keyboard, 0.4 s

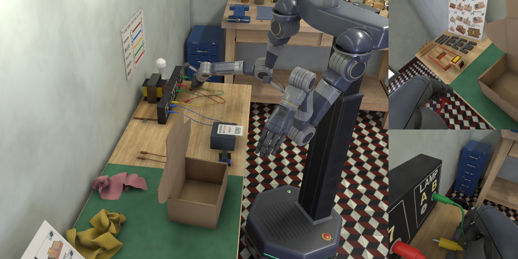R -32 1091 1974, -42 91 6, 14 0 99, 9, tips 17 30 106, 18 64 108, 6 43 72, -10 42 63, -22 39 59. L 234 783 1043, -19 98 11, 50 0 86, 96, tips 15 12 123, 21 -106 124, 4 -106 125, -13 -107 122, -28 -104 102. Base. Camera 1089, -1 57 82, 100 1 0

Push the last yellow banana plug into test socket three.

R> d9 r16 w9 middle 0 0 2 ring 0 -1 2
